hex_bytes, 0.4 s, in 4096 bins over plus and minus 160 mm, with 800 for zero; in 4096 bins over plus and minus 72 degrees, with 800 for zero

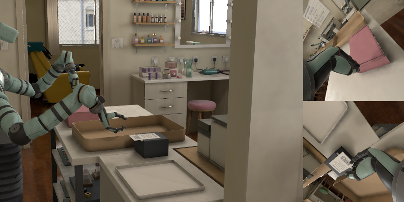R -111 427 1644, 92 17 36, -16 98 -6, 24, tips 13 21 104, 18 58 105, 4 58 105. L -443 416 2353, 0 100 0, -65 0 76, 0, tips 12 -33 104, 18 -40 105, 4 -41 105. Base. Camera 567, 0 20 98, 100 -1 0

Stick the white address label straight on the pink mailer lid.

8118B1846800800800B478008008008008008008008008007FC7FC802800800800FFF8008008008017EE805800800800800800800
